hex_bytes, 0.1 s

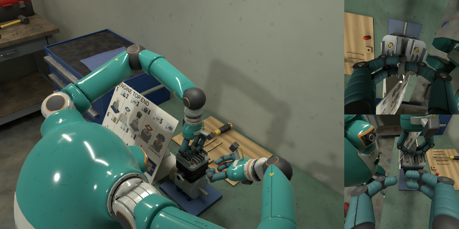R 134 729 696, -59 56 58, 71 1 70, 16, tips 0 -17 129, 12 16 130, -12 16 131. L 75 788 828, 1 100 1, -67 2 -74, 6, tips 0 15 129, 12 -11 131, -12 -6 130. Base. Camera 1017, 0 60 80, 100 0 0

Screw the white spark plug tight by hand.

800800800800800800E028008008008008008008008008008008008008057F1AA2FFF800800800800800800800800800800800800
